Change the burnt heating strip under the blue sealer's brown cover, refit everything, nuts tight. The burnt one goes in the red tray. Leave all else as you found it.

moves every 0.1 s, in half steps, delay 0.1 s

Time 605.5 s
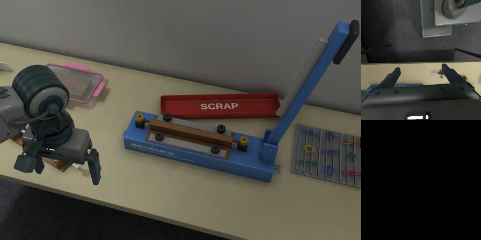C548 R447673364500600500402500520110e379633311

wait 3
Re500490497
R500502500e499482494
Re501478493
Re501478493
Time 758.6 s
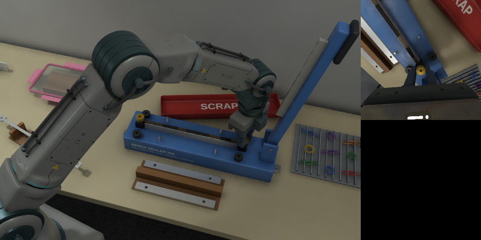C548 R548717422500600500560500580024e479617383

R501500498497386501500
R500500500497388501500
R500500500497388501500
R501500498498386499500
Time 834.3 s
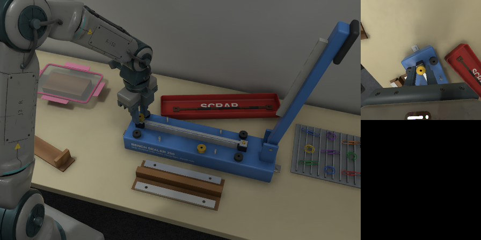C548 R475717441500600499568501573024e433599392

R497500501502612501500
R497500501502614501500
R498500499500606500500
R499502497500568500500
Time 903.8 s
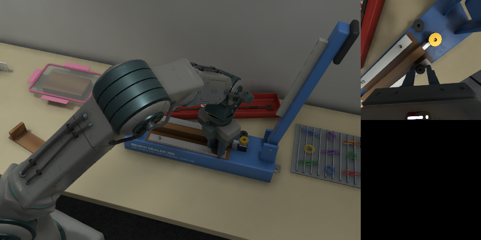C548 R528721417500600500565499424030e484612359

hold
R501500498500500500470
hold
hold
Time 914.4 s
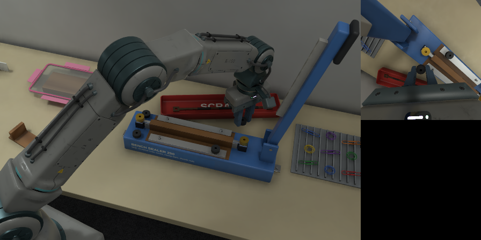C548 R546709433500600500418500443024e482618381

R472500507500396500500
R475500506498396499500
R475500506498396499500
R475500506499394502500
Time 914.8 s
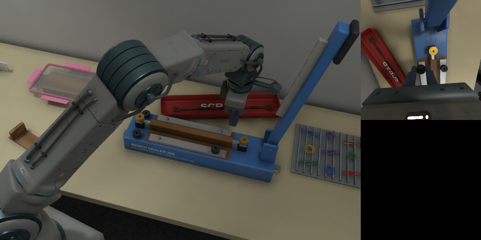C548 R540709434500600500480500402024e483616376

R476502504499396502500
R478506505499404502500
R480510504500416500500
R486516502500446500500
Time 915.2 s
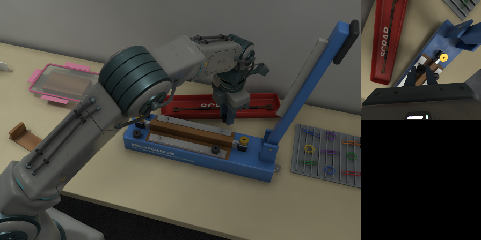C548 R535710435500600500552500415024e484616372

R493520501500474500500
R497514501
R500506500500498500500
hold
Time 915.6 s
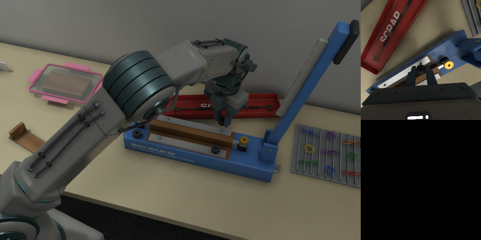C548 R533713436500600500573500431024e486617371

hold
R499508502500500500500e510508493
R497518501e515514491
R500522500e516516494
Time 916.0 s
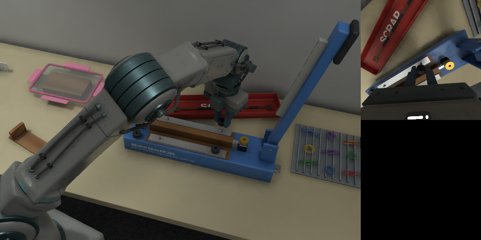C548 R533713436500600500573500431024e487618370

R500520500e513514495
R500518500
R500518500
R500516500
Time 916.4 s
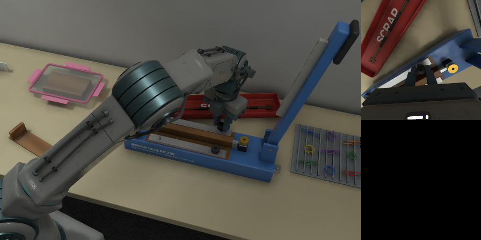C548 R533718436500600500573500431024e489621369

R500512500
hold
hold
R500504500500546500500
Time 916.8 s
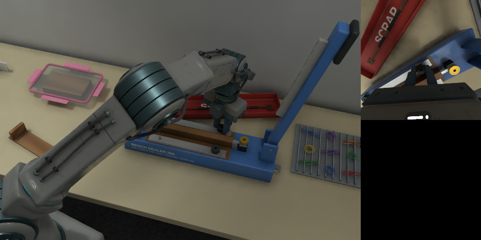C548 R533720436500600500573500431023e490621370

R500504500500592500500
R500504500501610498500
R500502500501612498500
R500502500502614501500
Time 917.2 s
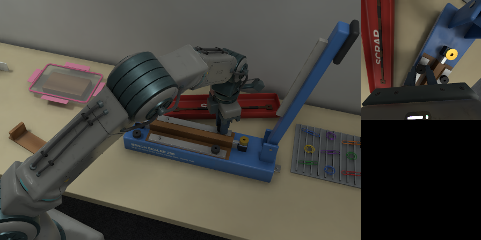C548 R533720436500600500520500402023e487619373

R500502500502614501500
R500502500503614499500
R500502500501614498500
R500502500501614498500
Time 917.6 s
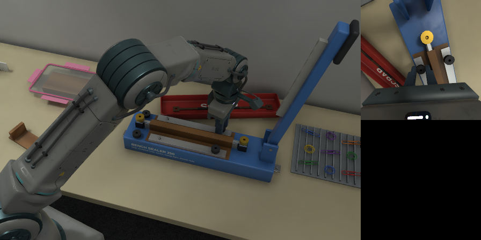C548 R533720436500600500441500419023e482617378

R500502500503612499500
R500500500503612499500
R500500500501612498500
R500500500501612498500
